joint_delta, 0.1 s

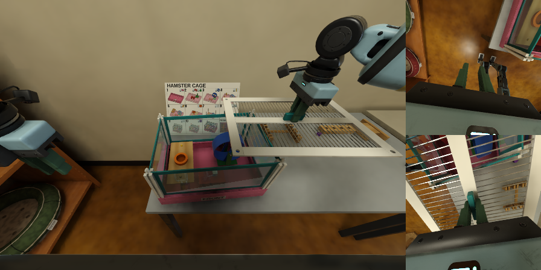R joints 134 48 -99 92 104 -96 -46, 527 -292 1087, 0 0 -100, 100 -1 0, 12. L joints 125 75 -78 132 108 -105 59, 339 329 1083, 0 0 -100, 0 -100 0, 24. Torso joints 438. Base. Head 0 45. Camera 178 0 1351, 71 0 -71, 0 -100 0

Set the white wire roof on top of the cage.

R492439510506509511557489 L499501499501500501499500 B500500500 E499500
